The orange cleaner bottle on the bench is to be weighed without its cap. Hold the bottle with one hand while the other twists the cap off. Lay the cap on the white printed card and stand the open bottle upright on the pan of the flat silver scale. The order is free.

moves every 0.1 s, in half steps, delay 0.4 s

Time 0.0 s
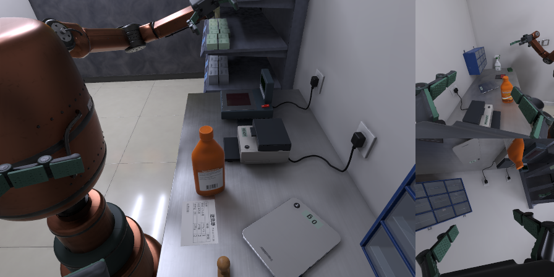C539 R470553287585516550450495586138e367616253 L507547465527517405412543482138e412577530

hold
R504498514502502507500 L497510489501500501500
R510496533507502517500 L493528472502500504500
R519492566513506533500 L487554448505500510500
R528488592520510547500 L482580427507500517500
R532488612523516561500 L477598409508498521500
R534490621527522569500 L474612397510498525500
R531494619525526571500 L473612395511498526500
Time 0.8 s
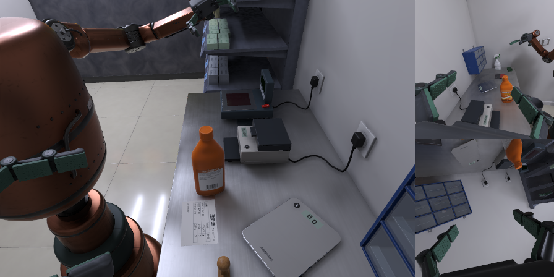C539 R471553290584519550451491587138e368614252 L506550463527518406411542483138e411577530

R529496606522530568500 L473606401511498526500
R525498592520530561500 L475598408511498523500
R521500575517528553500e560296492 L479584422511496521500e505510494
R515500562515526543500e554340508 L481572434509496516500e507502495
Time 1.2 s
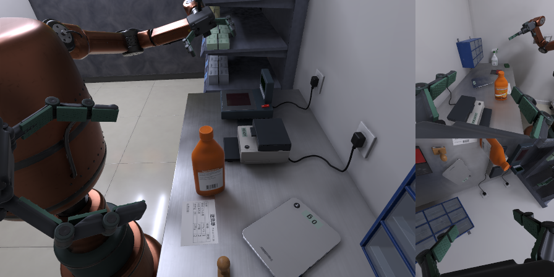C539 R476551307579540547465466587138e377593238 L503565448526526407407533484138e408581529

R514502550512524538500e572396522 L484560443508498515500
R514500547510522533500e601458531 L484558446508498515500
R517504556511524539500e646496553 L485564438508498515500e511500497
R521508570511530545500e676506577 L485578427511496518500e521510489
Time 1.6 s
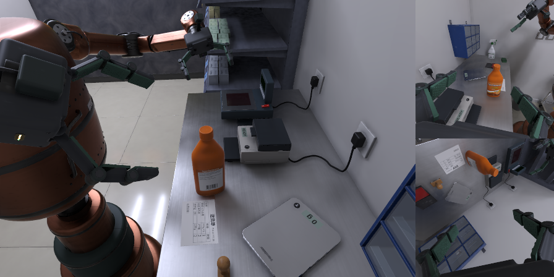C539 R480551322569560541493449586138e392556232 L499580434523535409404521484138e408584528

R523510585510538552460e687492600 L481590416511494521500e530514481
R525514598507546555460e684472622 L479602403513494522500e523512486
R526518603505554558460 L479610398513494522500e546522466
R527526608502558561460e642442638 L481612395511494518500
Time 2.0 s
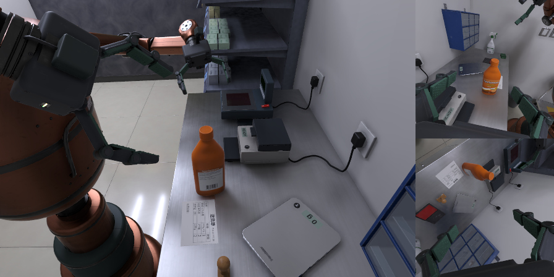C539 R483551330561571536516445582138e406544236 L497590425521540411402514483138e410584527

R526534609498562560460e615422638 L490606400509496514500
R529540609495566557462e593414637 L497588417
R529546612492568554500e580422641 L502566438
R529560612489570552500e570438646 L501540463
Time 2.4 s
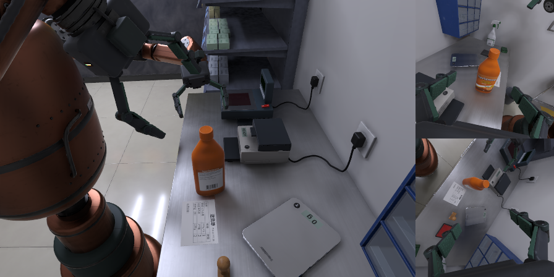C539 R487554345544586527552451570122e435542253 L494606410519548414402504481138e415586524

R529572609486566546500e563462648
R527588596485558538500e553490633
R520596577487544526500
R513592549492528515500
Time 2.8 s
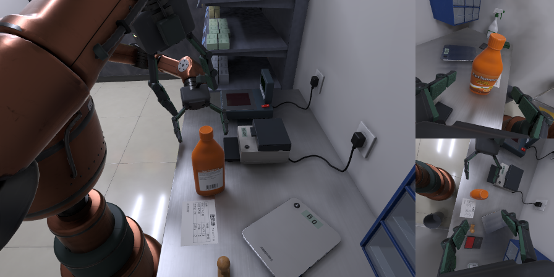C539 R492561362521597512585476546086e452530275 L493620397518552416402500479138e422593516

R506574524
R502548507
hold
hold
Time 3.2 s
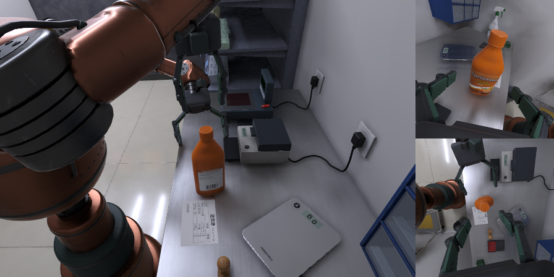C539 R496574377501600500598499518080e462526297 L493622396518552416402500479138e423594515

L500500500
hold
R500500500503500500478 L501500499500500500488
L503510484
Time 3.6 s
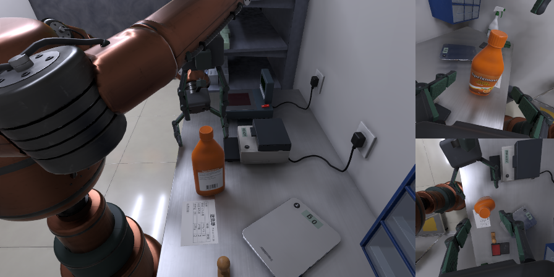C539 R497582379500600499599500515080e464531301 L493622395518552416402500479138e423594515

L507522466
R500512500500500500500 L514538440
R500532500 L518550420
R500554500 L518552417
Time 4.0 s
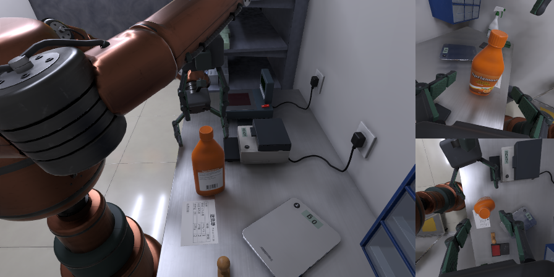C539 R497582379500600500599500515078e464531300 L493622396518552416402500479136e423594515

R500570500 L514546427500500500460
R499570501 L510530450500500500460
R499560501 L506518473500500500460
R499542501 L501508490501500499460
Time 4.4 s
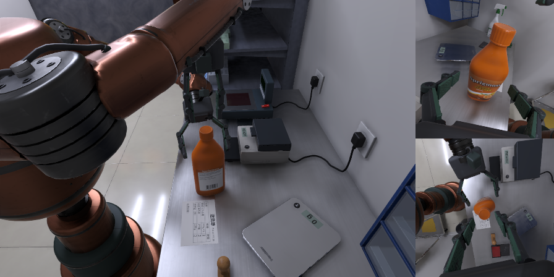C539 R497584379500600500599500515058e464532300 L495628386517552416402500480126e427598509

L500502497501500499460
L499498499500500500460
R500502500500498500460 L500500500500500500490
R500502500500498500460 L500500500500500500490
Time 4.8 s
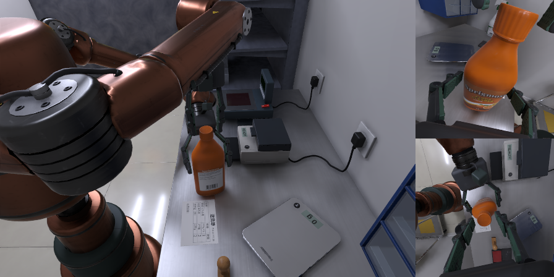C539 R497595380500600500599500515058e465537299 L497633378517552416402500480109e432602502

R500500500500500500460 L500500500500500500490
R499500499500500500460
R499500499500500500460
R499500499500500500490
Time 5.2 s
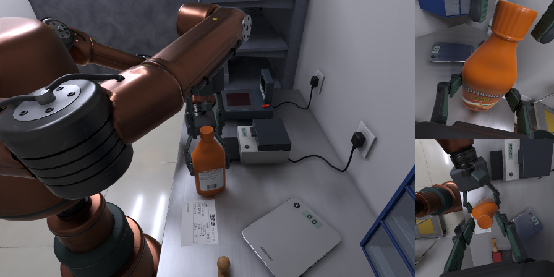C539 R497597380500600500599500515054e465539299 L497633378517552416402500480098e432602502

R500500500500500500490
R500500500500500500490
hold
hold
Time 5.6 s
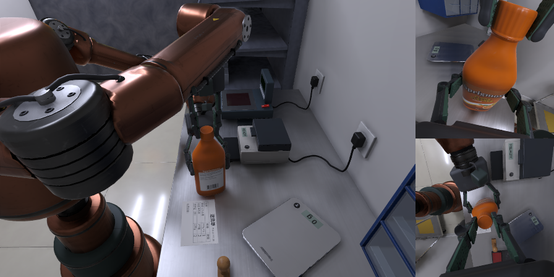C539 R497597380500600500599500515039e465539299 L497633378517552416402500480097e432602502

hold
hold
R499498499500474500500
R500498500500442500500
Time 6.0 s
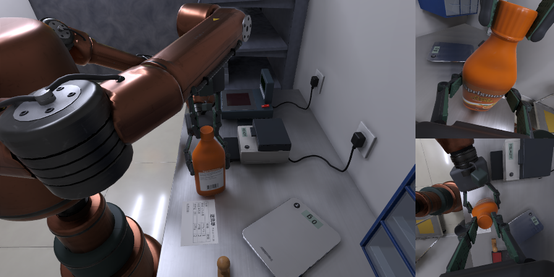C539 R497597380500600500599500515038e465539299 L497633378517552416402500480097e432602502

R499498499500400500500
R497498500500364500500
R499498499500344500500
R500498500499338499500
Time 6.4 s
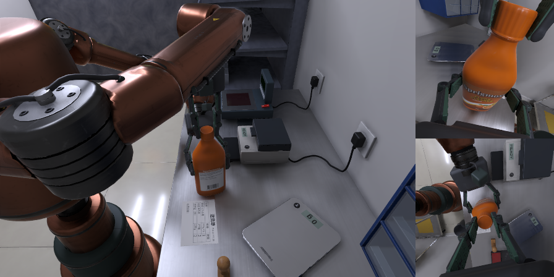C539 R497597380500600500598500519038e465539299 L497633378519552417402500478097e432602502

R500498500499340499500 L499500499
R500498500499340499500
R501498501500338500500
R501498501500338500500
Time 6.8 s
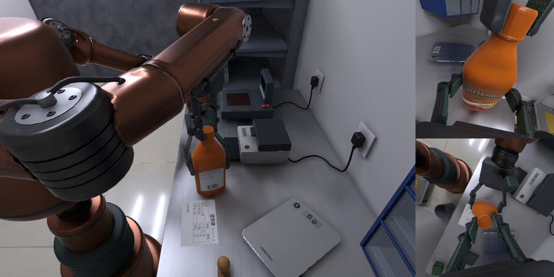C539 R497597380500600500563500578038e465540299 L497633378517552416402500480097e432602502

R501498501500338500500
R500498503501340499500
R500498503501340499500
R500498503501338499500
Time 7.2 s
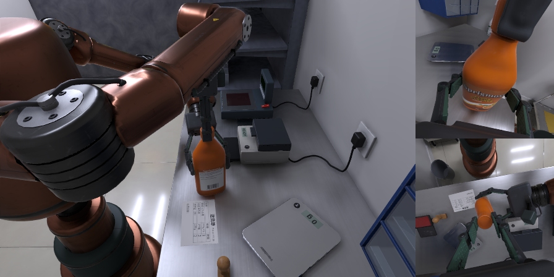C539 R497597379499600500480500598038e465540299 L497633378517552416402500480097e432602502

R500498503501338499500
R500498503503338500500
R500498503503338500500
R497498503503338500500
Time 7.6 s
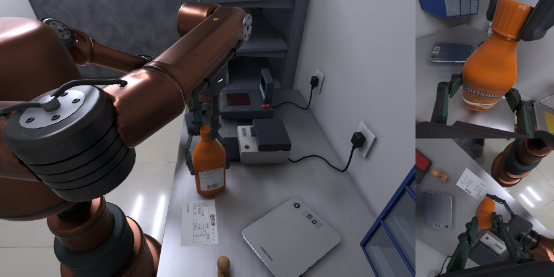C539 R497597379500600499418500557038e465541300 L497633379517551416402500480097e431602502

R497498503503338500500
R497498503501340501500
R497498503501340501500 L500500497
R497498503501340501500
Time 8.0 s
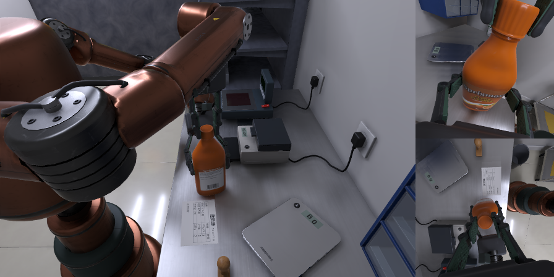C539 R497597379500600499407500462038e465541300 L497633379517551416402500480097e431602502

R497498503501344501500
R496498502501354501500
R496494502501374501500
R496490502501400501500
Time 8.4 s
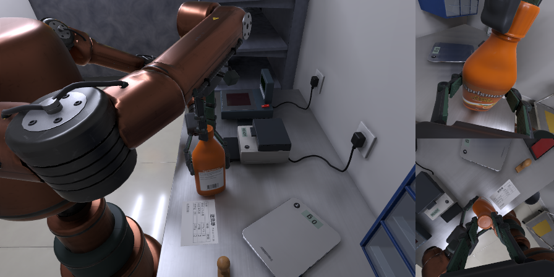C539 R497596379500600499470499405038e465541300 L497633378517551416402501480097e431602502

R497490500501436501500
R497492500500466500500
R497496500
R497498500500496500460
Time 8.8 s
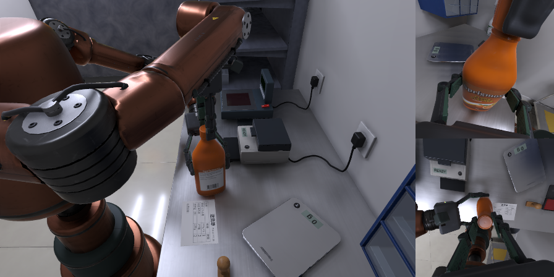C539 R497596380501600500545500411038e465542300 L497633378517552416402500480097e432602502

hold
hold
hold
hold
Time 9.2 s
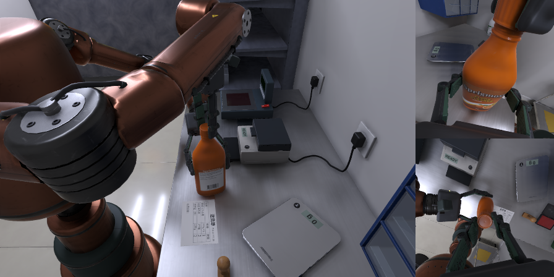C539 R497595380501600500563500422040e465541300 L497633378517552416402500480097e432602502

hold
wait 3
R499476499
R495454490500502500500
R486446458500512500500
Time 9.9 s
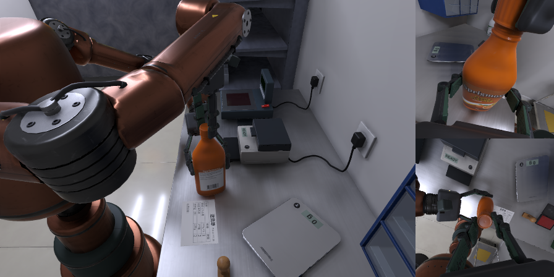C539 R497595380500600500563500422039e465541300 L497633378517552416402500480097e432602502

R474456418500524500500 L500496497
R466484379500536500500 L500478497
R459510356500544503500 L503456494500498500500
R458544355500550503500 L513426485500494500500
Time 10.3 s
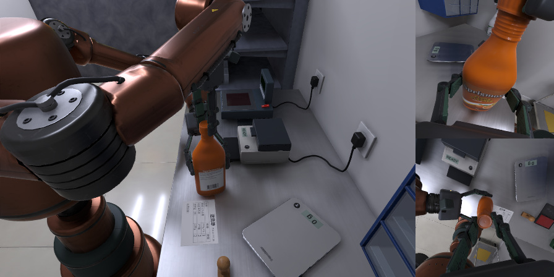C539 R497591379500600500562500422038e465540299 L497633378517552416402500480097e432602502

R459570366500554503500 L531408471499490499500
R466604391499558501500 L554418452499484499500
R474630418499558501500 L578440431499480499500
R484650448499558501500 L596464414499476499500
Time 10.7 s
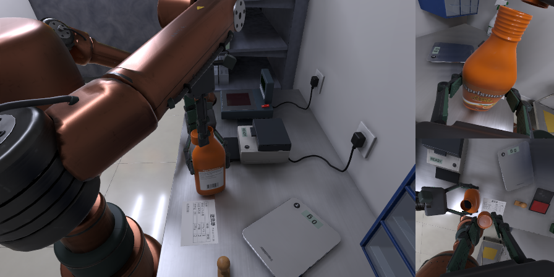C539 R492589361501600501546500411038e459538285 L497630378517552416402500479097e432601502

R493660472499556501500 L602480407499474499500
R495662488500552500500 L604488405500472500500
R497662497500546500500 L605492404500470500500
R497656500501536499500 L605492404501472499500
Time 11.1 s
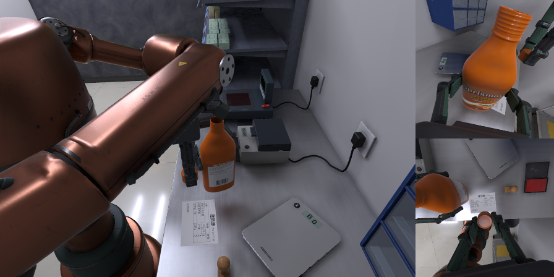C539 R486605344500600500517500401038e449545267 L506619370524552418404500471097e441594498

R497644500501524499500 L605492404500472497500
R497620500 L605494404500474497500
R497590500500506497500 L602496407499474499500
R497556500 L592506416499478499500
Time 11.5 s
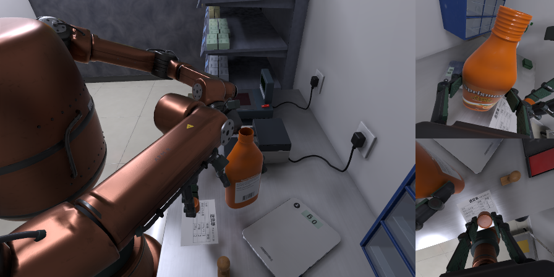C539 R486631342499600500489500401038e447557265 L523618354536552423410499457097e453590482

L577520429501484499500
L553534453501490499500
L531540474
L514530491
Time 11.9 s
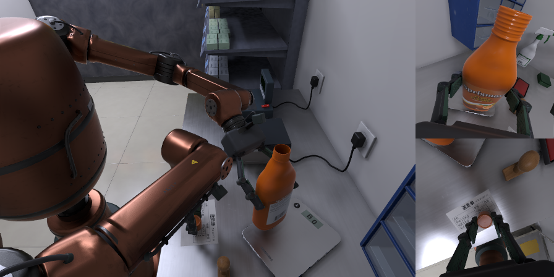C539 R486650342499600500481500402038e446568266 L540618339546552428416500445097e461587462

L503514500499498499500
hold
hold
hold
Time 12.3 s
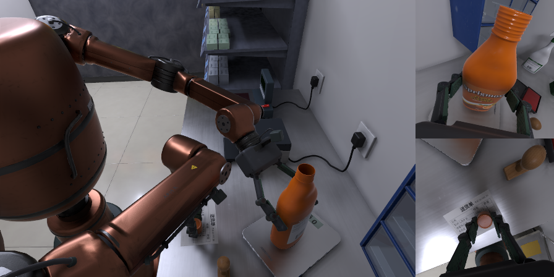C539 R486652342500600500480500402038e446570266 L548624330550552431419500441097e462586446

hold
hold
R497498503
hold
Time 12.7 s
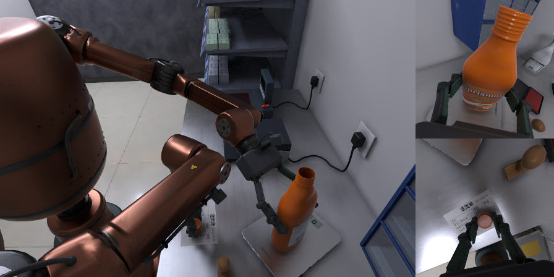C539 R486652342500600500480500402038e446570266 L549626330551552431420500440097e462587445

hold
L497492503
R497498500
hold
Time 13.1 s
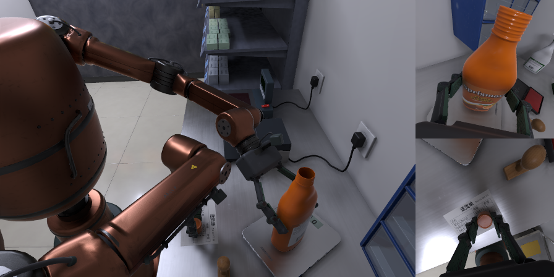C539 R486652342500600500480500402038e446570266 L549626330551552431420500440097e462587445

L497494500
hold
R499504501 L497502500
R499508501 L497508500
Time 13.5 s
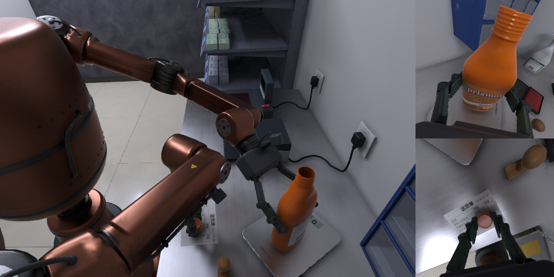C539 R486652342500600500481500402038e446570267 L549626331551552431420500440097e462587445

R499512501 L499512501
R497510500 L499510501
R497506500 L497506503
R499502501500500500526 L497504500500500500525
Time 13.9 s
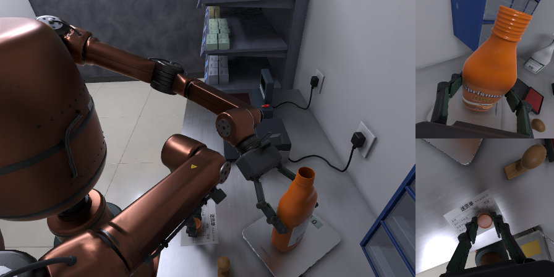C539 R486652342500600500480500402038e446570266 L549626330551552431420500440097e462587445

R499500501
L497502503
hold
hold
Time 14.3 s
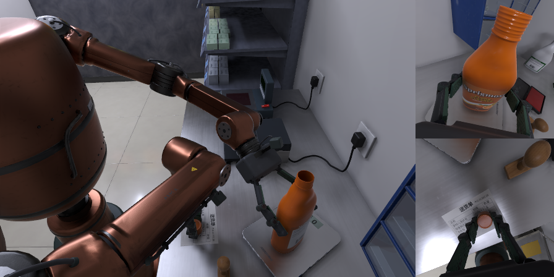C539 R486654342500600500480500402038e446571267 L549628330551552431420500440097e461589444

L499502501
R499494501 L496498504500500500516
R500470500501500499500 L487486518
R500440500501500496500 L474470535
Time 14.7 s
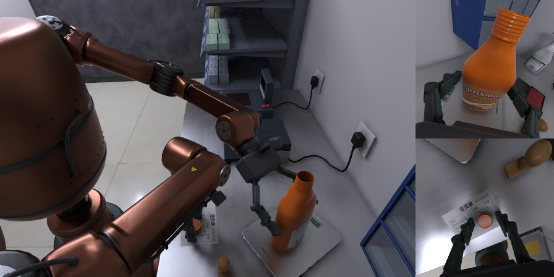C539 R486654342500600500480500402064e446571267 L549628330551552431420500440123e461589444

R500406500502500486500 L459450555501500501500
R499384501504500477526 L446436570503500503500
R499370501505500470500 L438430579509500505500
R500370500505500467500 L436430580513500509500
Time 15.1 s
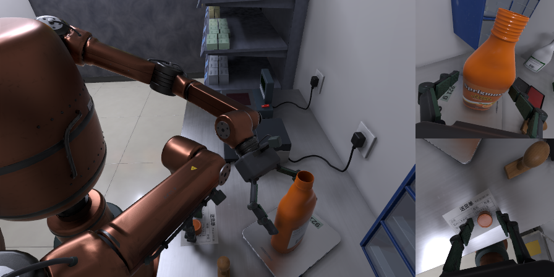C539 R486652342500600500480500402064e446570267 L548627332551552431420500440133e461589445

R500382500504500471500 L443436573515502511500
R500404500503500476500 L454448561512502511500
R500436500 L468466541
hold
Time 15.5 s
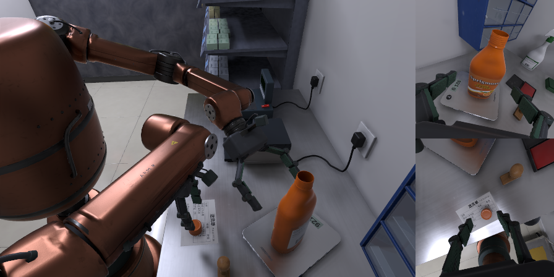C539 R486634342513599502481505402072e444562262 L540618342551554433420500440138e462585460

hold
L499496501501500501500
L500498500
hold
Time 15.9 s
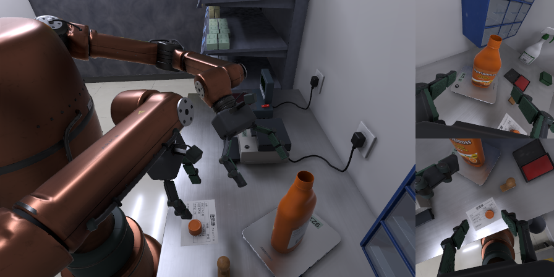C539 R486620342526597504481509402090e441553258 L533610352548560436420500440138e462578471

hold
hold
hold
hold
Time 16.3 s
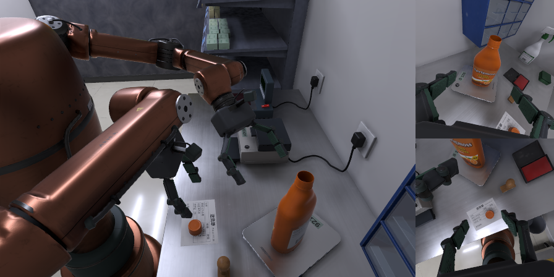C539 R486619342526597504482509402090e440552257 L533610352548560436420500440138e462577472

hold
hold
hold
hold
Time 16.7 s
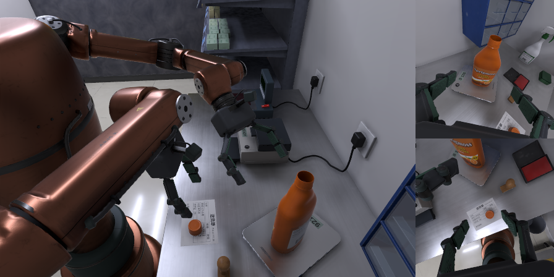C539 R486619342526597504482509402090e440552257 L533610352548561436420500440138e462577471

hold
hold
hold
hold
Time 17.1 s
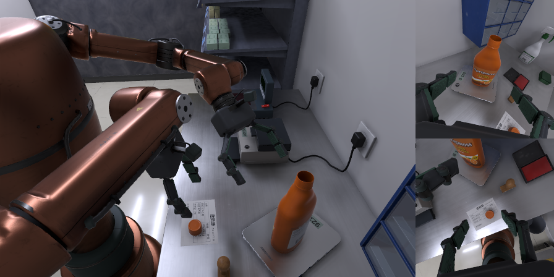C539 R486619342526597504482509402090e440552257 L533610352548561436420500440138e462577471

done
